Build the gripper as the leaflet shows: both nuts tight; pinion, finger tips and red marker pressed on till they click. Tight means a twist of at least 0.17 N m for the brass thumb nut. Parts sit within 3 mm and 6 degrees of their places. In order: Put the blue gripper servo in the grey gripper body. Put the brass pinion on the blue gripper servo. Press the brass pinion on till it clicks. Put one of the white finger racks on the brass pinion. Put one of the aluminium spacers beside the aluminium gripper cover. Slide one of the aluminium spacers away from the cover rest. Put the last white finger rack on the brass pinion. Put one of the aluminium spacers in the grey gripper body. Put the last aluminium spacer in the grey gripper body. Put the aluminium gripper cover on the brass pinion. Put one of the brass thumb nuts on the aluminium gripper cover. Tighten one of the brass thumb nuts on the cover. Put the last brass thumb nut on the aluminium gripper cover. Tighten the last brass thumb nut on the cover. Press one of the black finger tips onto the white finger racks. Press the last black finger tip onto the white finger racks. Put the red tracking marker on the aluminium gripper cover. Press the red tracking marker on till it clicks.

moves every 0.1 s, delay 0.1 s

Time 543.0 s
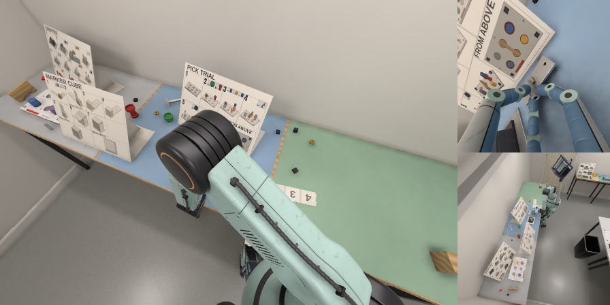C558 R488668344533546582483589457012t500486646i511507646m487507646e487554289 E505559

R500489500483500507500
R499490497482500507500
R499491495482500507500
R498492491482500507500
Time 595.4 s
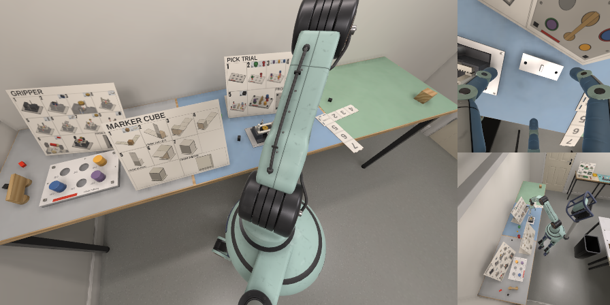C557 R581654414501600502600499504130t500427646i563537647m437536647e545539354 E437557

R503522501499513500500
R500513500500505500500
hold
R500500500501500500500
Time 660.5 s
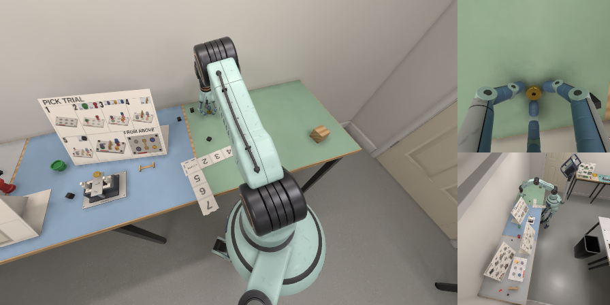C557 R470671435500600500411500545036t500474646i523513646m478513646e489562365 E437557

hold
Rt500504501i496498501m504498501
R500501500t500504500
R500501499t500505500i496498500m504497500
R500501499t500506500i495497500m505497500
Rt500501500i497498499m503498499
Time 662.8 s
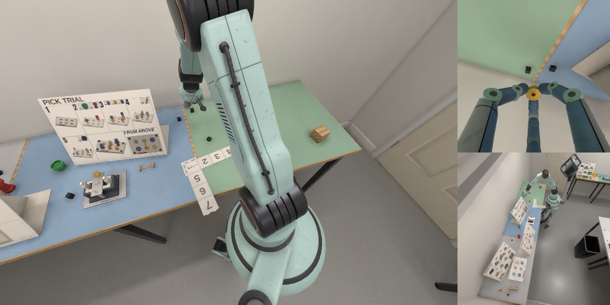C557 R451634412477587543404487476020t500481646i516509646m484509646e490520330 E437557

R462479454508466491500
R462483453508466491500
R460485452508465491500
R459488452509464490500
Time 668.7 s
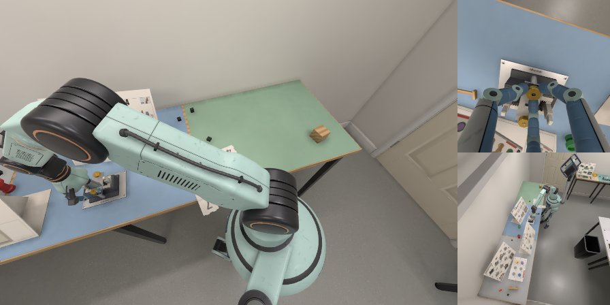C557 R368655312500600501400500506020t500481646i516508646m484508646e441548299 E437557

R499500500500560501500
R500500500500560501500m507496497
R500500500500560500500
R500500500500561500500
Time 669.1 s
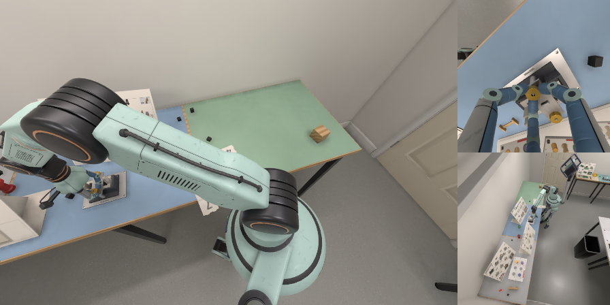C557 R368655312500600501442499582020t500481646i516508646m484508646e441548300 E437557

R500500500500560500500
R499500500500559500500
R499500500501559500500
R499500500501561500500
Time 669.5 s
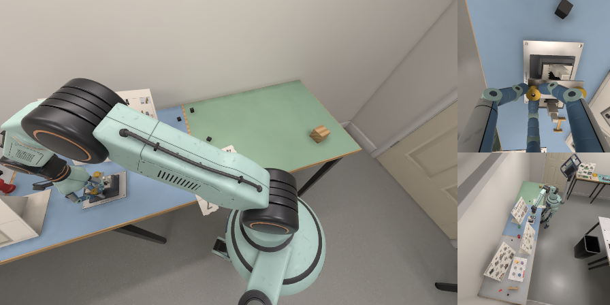C557 R368655312500600500528500596020t500481646i515509646m484509646e441549300 E437557

R499500500500561501500
R500500500500560501500
R500500500501556500500
R499500500500535500500
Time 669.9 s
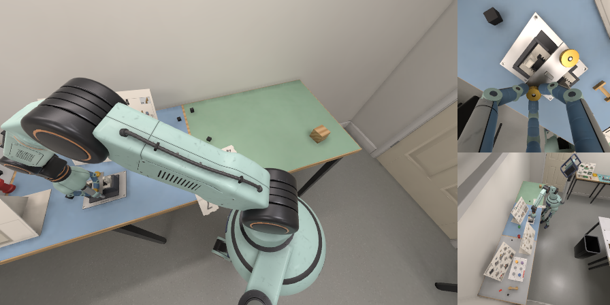C557 R368655312499600500593500537020t500482646i515509646m483509646e442548300 E437557

R499500500500513500500
hold
hold
R500500500500495500500t500503499i494497498m506496497
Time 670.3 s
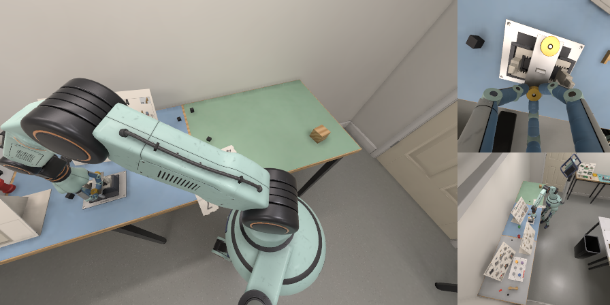C557 R368655312500600501600500507020t500482646i516509646m484509646e441548300 E437557

R500499500500487500500t500501499i498499499m502499499
R499498500500473500500t500499500i501500500m499501500
R499496500500459500500t500498500i503501500m498502500
R500495500500448500500t500498500
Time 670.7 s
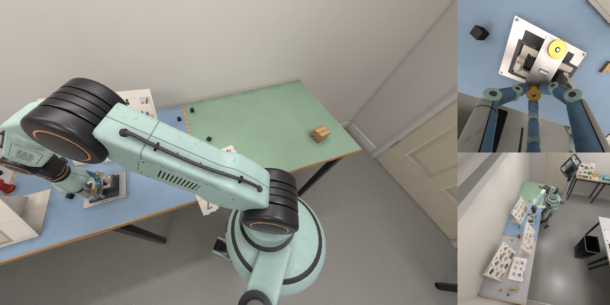C557 R368655312500600501596500528022t500481646i516510646m482509646e442548300 E437557

R501496500500443500500
R500498500500441500500
R500499500500440500500t500499500
R500500500500440499500t500498500i501500500
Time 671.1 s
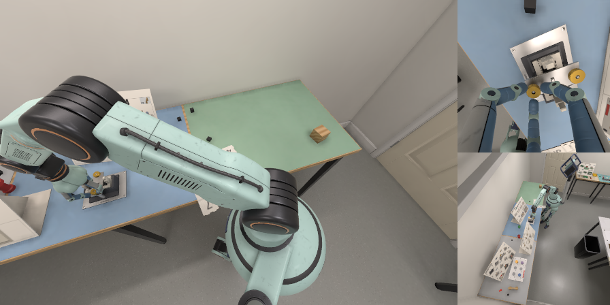C557 R368653312499600501545499589026t500479646i518511646m481511646e442547299 E437557

R500500500500440499500m499500500
R500501500499440500500
R500500500499441500500
R500500501500440500500
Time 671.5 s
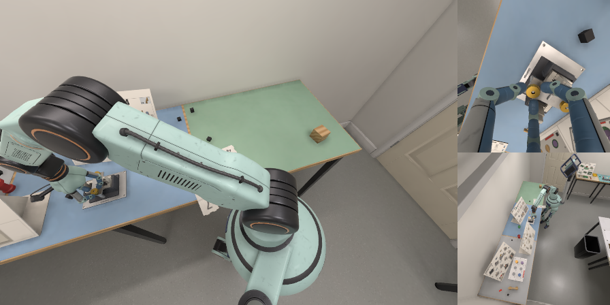C557 R368653312500600501458499591028t500478646i519511646m481511646e442547299 E437557

R500500500500440500500
R500500500500440500500
R500500500500440500500
R500500500500441499500i500501500
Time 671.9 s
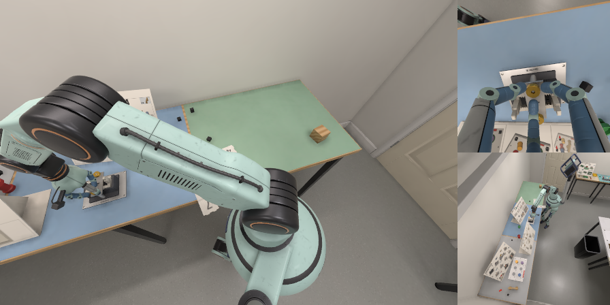C557 R368653312499600500403499524029t500477646i519511646m480511646e442547300 E437557

R500500500500440499500
R500500500500440500500
R500500500500440500500
R500500500500440500500
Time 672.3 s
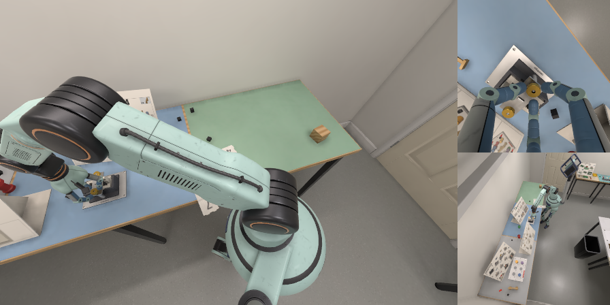C557 R368653312500600500421500439029t500477646i519512646m480511646e442547300 E437557

R500500500500440500500
R500500500500441500500
R500500500500441500500
R500502500500440500500
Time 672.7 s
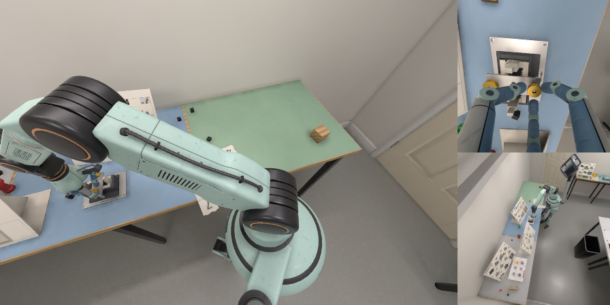C557 R368653312500600501498501400029t500477646i519512646m480511646e442547300 E437557

R500503500500440500500
R500504500500440500500
R500505500500444500500
R500504500500466500500
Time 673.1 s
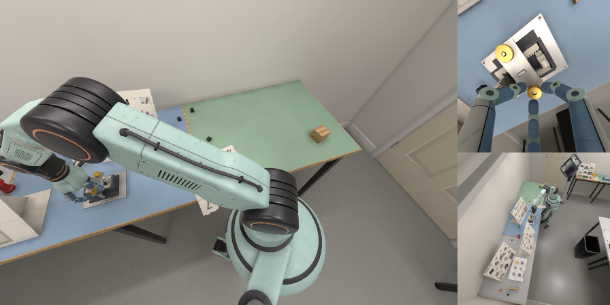C557 R368654312500600501577501437029t500477646i519512646m480511646e442548300 E437557

R500501500500487500500
hold
hold
Rt500503500i497497500m504498500
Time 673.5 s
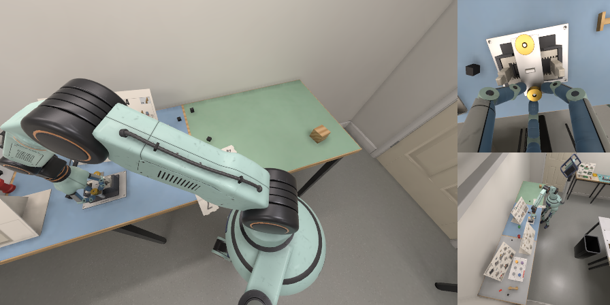C557 R368655312500600501593500463029t500477646i519512646m480511646e441548300 E437557

hold
Rt500503500i496498500
Rt500501501i499500500m501500500
Rt500502499i495498498m505498498
Rt500506497i490494495m510494495
Rt500510495i484491491m516491491
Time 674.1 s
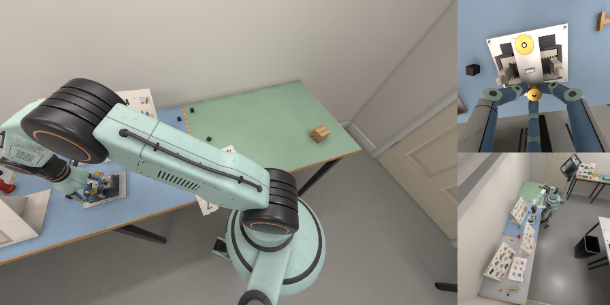C557 R368655312500600501593500463021t500482645i516509646m484509646e441548300 E437557

hold
R500500500500504500500t500509496
R500499500500525500500
R501498500500547500500
R501498500500558500500
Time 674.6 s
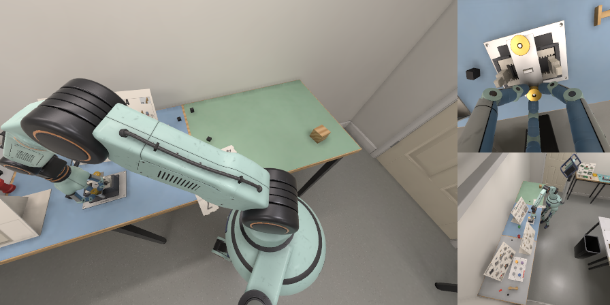C557 R368655312500600500586500449019t500483645i516508646m484508646e441548300 E437557

R500498500500560500500
R500498500500560500500
R500498500500560500500
R500498499500560500500
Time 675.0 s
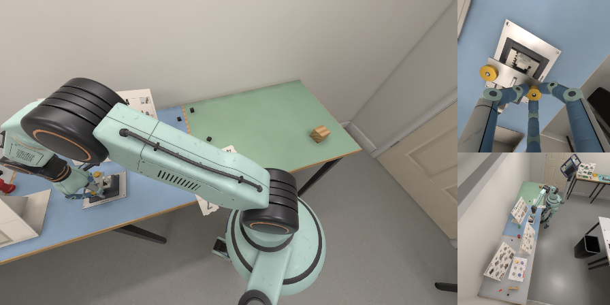C557 R368655312500600500516500401019t500483645i516508646m484508646e442548300 E437557

R500498499500560500500
R500498500500560500500i484494492
R500498500500560500500
R500498500500560500500
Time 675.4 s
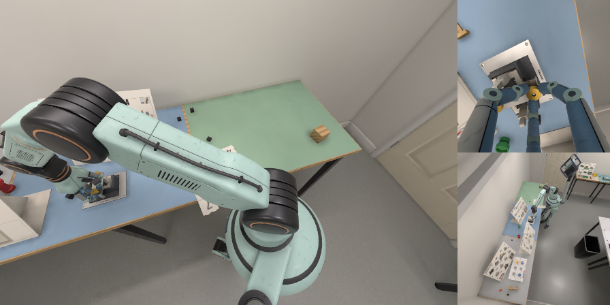C557 R368655312500600500433500426019t500482645i516508646m484508646e442548300 E437557

R500498500500560500500
R500499500500560500500
R500499500500560500500
R500498500500560500500
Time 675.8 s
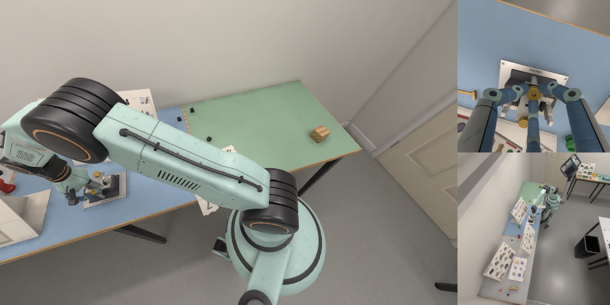C557 R368655312500600500400500506019t500482645i516508646m484508646e442548300 E437557

R500498500500560500500
R500498500500560500500
R500499500500560500500
R500499500500560500500
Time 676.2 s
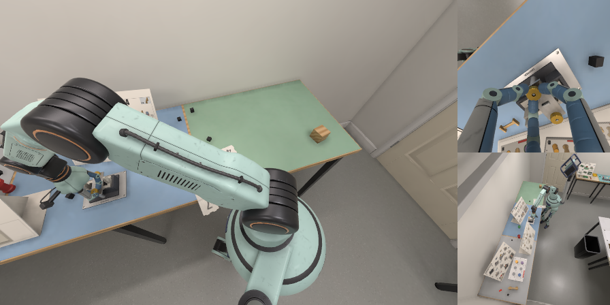C557 R368655312500600500443500582019t500482645i516508646m484508646e442548300 E437557

R500498500500560500500
R500498500500560500500
R500499500500560500500
R500499500501560500500
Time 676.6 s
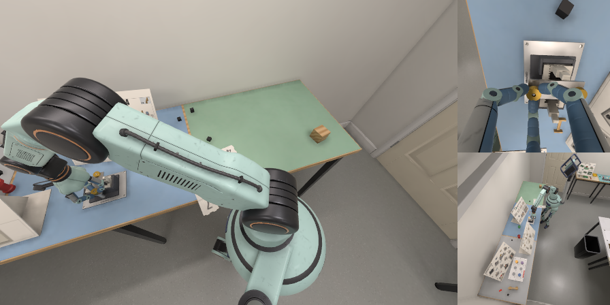C557 R368655312500600500528500596019t500482645i516508646m484508646e442548300 E437557

R500498500501560499500
R500498500500560499500
R500499500500555500500
R500498500500535500500
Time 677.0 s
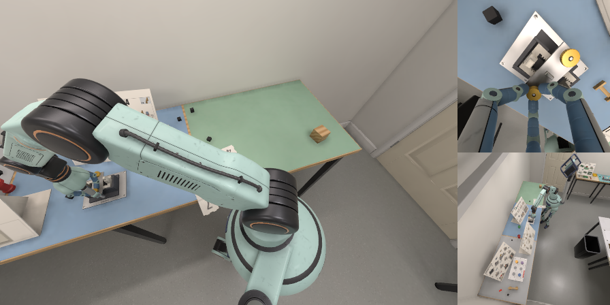C557 R368656312500600500593500537019t500482645i516508646m484508646e442549300 E437557

R500498500500513500500
hold
hold
hold
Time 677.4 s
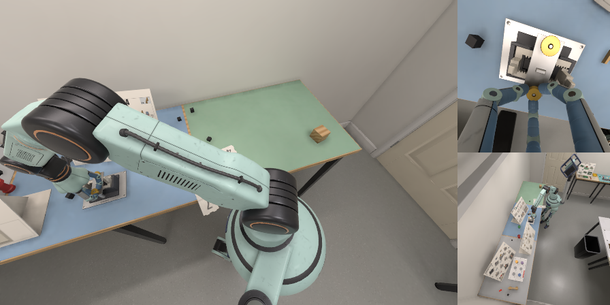C557 R368656312500600500600500507019t500482645i516508646m484508646e442548300 E437557

hold
hold
R501497499
hold
Ri484494492m515494492
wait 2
R500497500500495500500t500505498i492497497m508497497
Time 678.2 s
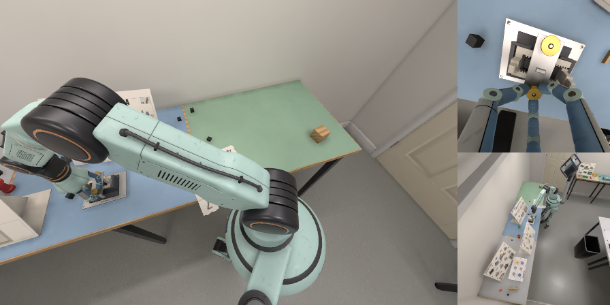C557 R368655312500600500600500507019t500482645i516509646m484508646e442548300 E437557

R500496500500488500500t500499500i500499500m500499500
R501494500500473500500t500498500i502501500m498501500
R501494500500459500500t500498500
R501496500500449500500
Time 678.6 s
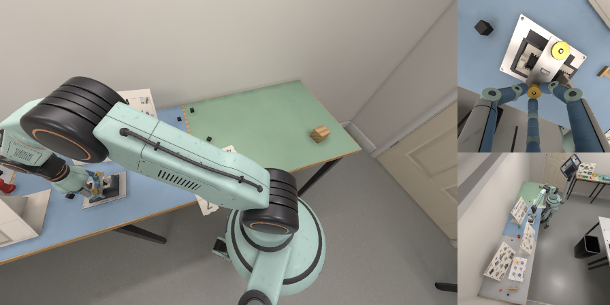C557 R368654312500600500593500536023t500481645i517510647m482509646e442548300 E437557

R500497500500443500500i501501500m499501500
R500498500499441500500t500498500i501501500m499501500
R500499500499440500500t500498501i501501500m499502500
R500500500500440500500t500498501i501501500
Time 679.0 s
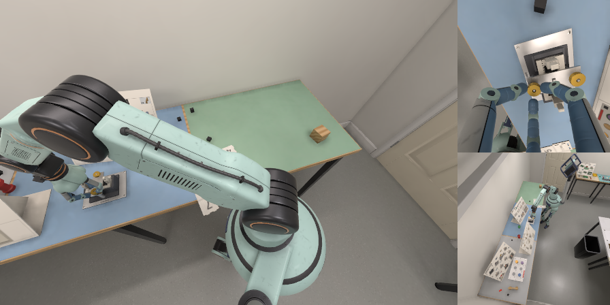C557 R368653312500600500535500594026t500479646i518511646m482510646e442547300 E437557

R500500500500440501500m499501501
R500500500499440500500
R500500500500440500500
R500500500500440500500
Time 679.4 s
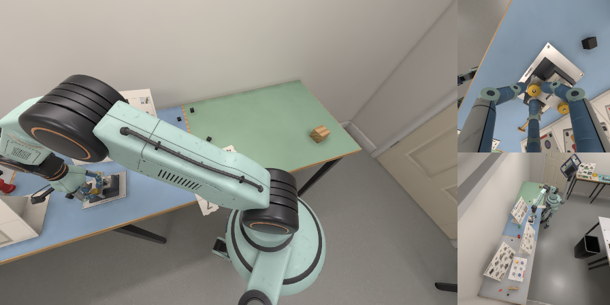C557 R368653312500600500448500585028t500478646i519511646m481511647e442547300 E437557

R500500500500440500500
R500500500499440500500
R500500500499440500500
R500500500500440500500
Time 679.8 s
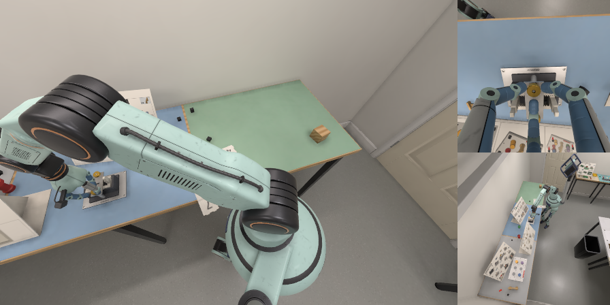C557 R368653312500600500401500513029t500478646i519511646m480511647e442547299 E437557

R500500500500441500500
R500500500500440500500
R500500500500440500500
R500500500500440500500
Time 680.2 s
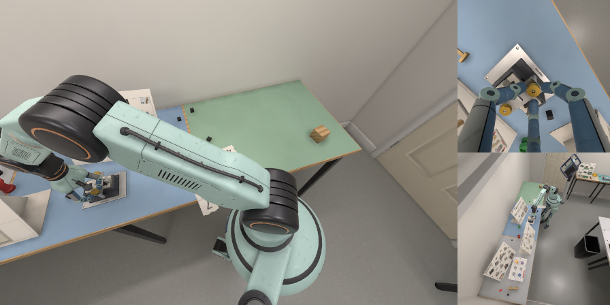C557 R368653312500600500428500430029t500478646i519511646m480511647e442547300 E437557

R500500500500440500500
R500500500499440500500
R500500500499441500500
R500502500500440501500
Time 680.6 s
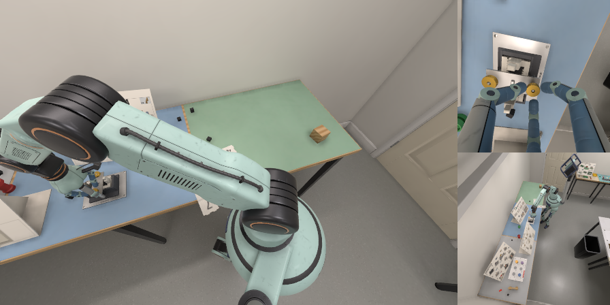C557 R368653312501600500510500400029t500478646i519511646m480511647e442547299 E437557

R500503500500440501500
R500504500500440500500
R500505500500445500500
R500503500500465500500
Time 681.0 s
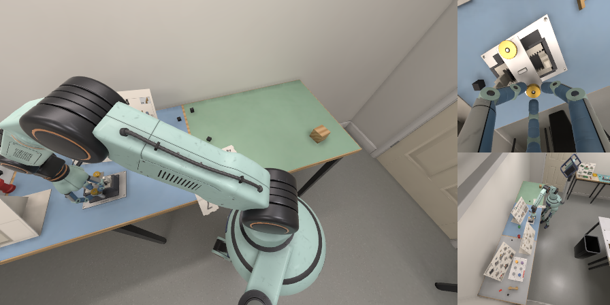C557 R368654312500600500583500444029t500478646i519511646m480511647e442548300 E437557

R500501500500487500500
hold
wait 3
R500501500
R500502500
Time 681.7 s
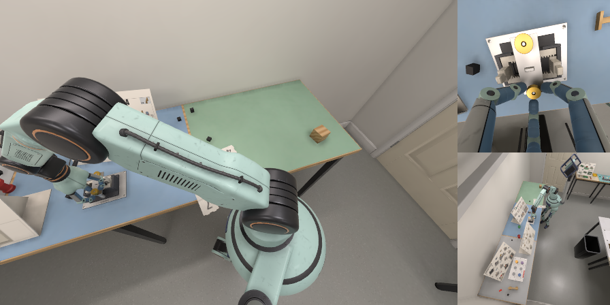C557 R368655312500600500593500463029t500478646i519511646m480511647e442548300 E437557

hold
hold
hold
Rt500505500i496498500m505497499
hold
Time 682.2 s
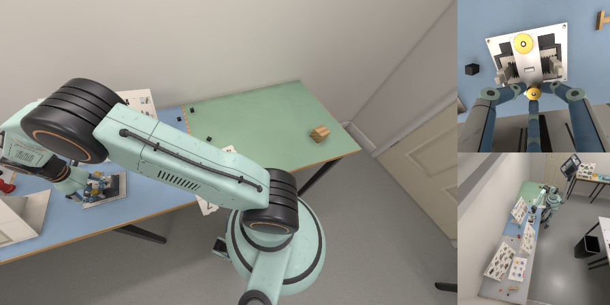C557 R368655312500600500593500463028t500478646i519511646m481511647e442548300 E437557

Ri496498500m504498500
Rt500502498i497498498m503498498
Rt500507496i491494495m509495495
Rt500511494i487492492m514492492
R500499500500513500500t500511495i486492492
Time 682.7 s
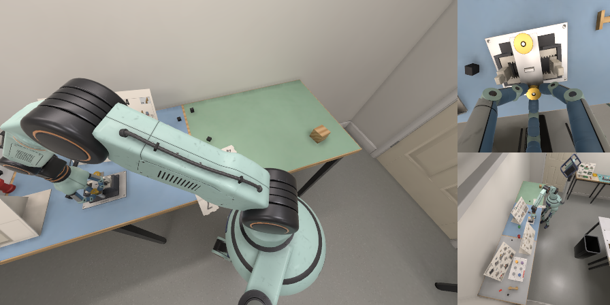C557 R368655312500600500593500463020t500481646i516509646m485509646e442548300 E437557

R500499500500537500500t500511495
R500499501500554500500m513492493
R500499501500559500500
R500499500500559500500
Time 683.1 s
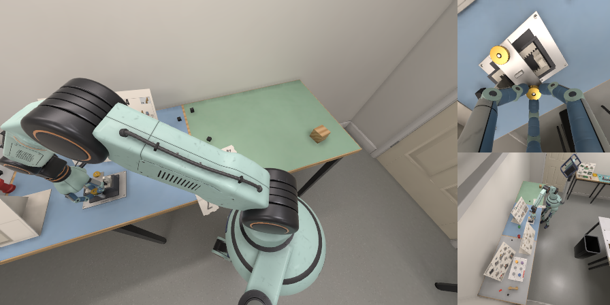C557 R368655312500600500557500418019t500482646i516509645m485509646e442548300 E437557

R500499500500561500500
R500499500500560500500
R500499500500560499500
R501499500500560499500
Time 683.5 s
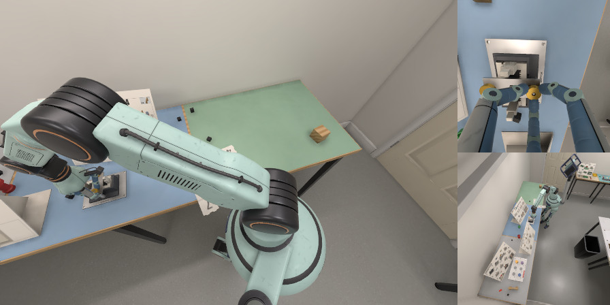C557 R368655312499600500472500404019t500482646i516509645m486509645e442548300 E437557

R501499500500560500500
R500499500500560500500
R500499500500560499500
R500499499500560499500
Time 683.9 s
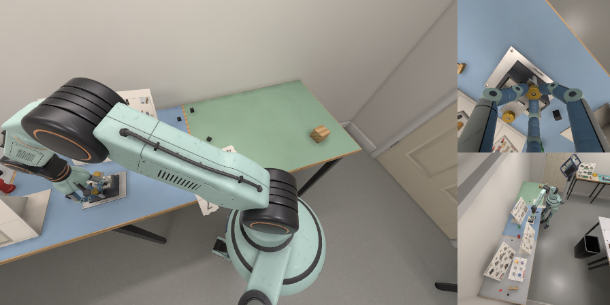C557 R368655312500600500407500462019t500482646i516509645m486509646e442548300 E437557

R500499499500560500500
R500499499500560500500
R500499499500560500500
R500499499500560500500
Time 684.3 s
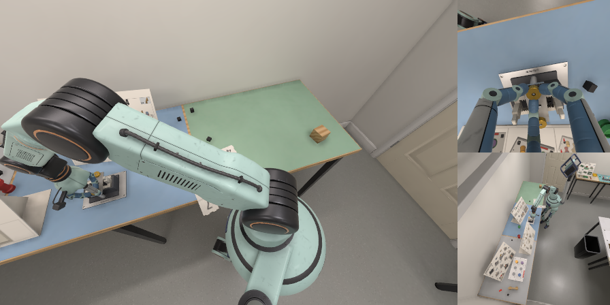C557 R368655312500600500413500549019t500482646i515509645m485508646e441548300 E437557

R500499499500561500500
R500499499500561500500i487491493m513491492
R499499499500560500500
R499499499500559500500
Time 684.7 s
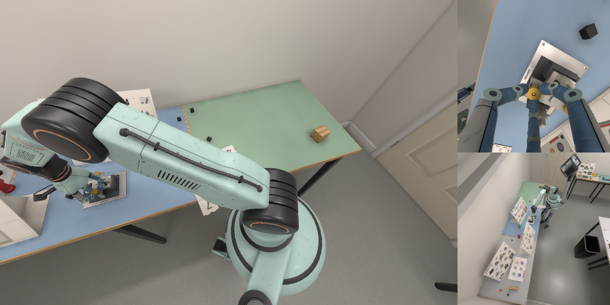C557 R368655312500600500484500599019t500482646i515509645m485508646e442548300 E437557

R499499499500560500500
R499499500500560500500
R499499500500560500500
R499499500500561500500
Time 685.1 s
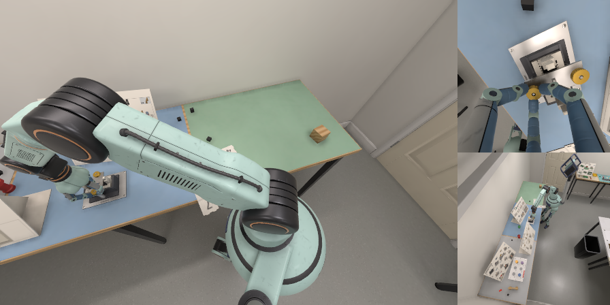C557 R368656312500600500567500575019t500482646i515509645m485508646e442548300 E437557

R499499500500560500500
R499499500500547500500
R499499500500523500500
hold
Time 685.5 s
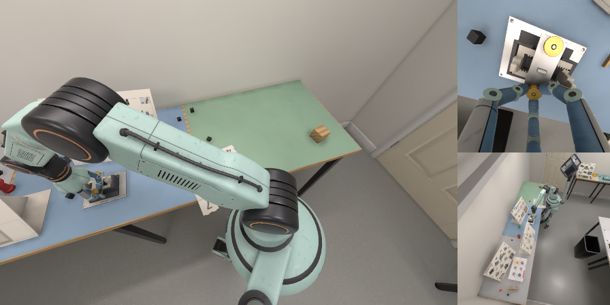C557 R368656312500600499600500509019t500482646i515509646m485508646e442548300 E437557

hold
R499498500500495500500t500508497i490493495m510493495
R499498500500487500500t500503499i497497498m504498498
R499496500500473500500t500499500i501500500m499501500
